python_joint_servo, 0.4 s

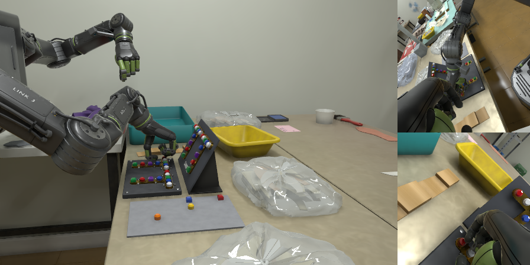R joints 51 1 -74 90 18 -80 59, 456 132 776, 1 2 -100, 94 34 2, 10, tips 18 29 106, 18 64 103, 7 43 74, -9 40 66, -21 39 59. L joints 32 82 -12 111 121 -89 -51, 341 338 998, 0 0 -100, -17 99 0, 17, tips 17 -25 106, 17 -70 108, 6 -44 74, -10 -40 66, -21 -39 59. Torso joints 361. Base. Camera 420 -847 1098, 15 96 -23, 99 -15 0
right.servo_j([0.896, 0.017, -1.299, 1.565, 0.322, -1.404, 1.029])
right.gripper.move(0.010)
right.move_thumb(0.018, 0.029, 0.106)
right.move_index(0.018, 0.064, 0.103)
right.move_middle(0.007, 0.043, 0.074)
right.move_ring(-0.009, 0.040, 0.066)
right.move_little(-0.021, 0.039, 0.059)
left.servo_j([0.551, 1.438, -0.209, 1.936, 2.108, -1.548, -0.894])
left.gripper.move(0.017)
left.move_thumb(0.017, -0.025, 0.106)
left.move_index(0.017, -0.070, 0.108)
left.move_middle(0.006, -0.044, 0.074)
left.move_ring(-0.010, -0.040, 0.066)
left.move_little(-0.021, -0.039, 0.059)
torso.move(0.361)
base.move(0.000, 0.000, 0.000)

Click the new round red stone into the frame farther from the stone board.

right.servo_j([0.916, 0.014, -1.288, 1.580, 0.359, -1.450, 1.019])
right.gripper.move(0.039)
right.move_thumb(0.015, 0.012, 0.115)
right.move_index(0.013, 0.098, 0.121)
left.servo_j([0.555, 1.434, -0.210, 1.933, 2.106, -1.552, -0.893])
left.move_middle(0.006, -0.043, 0.074)
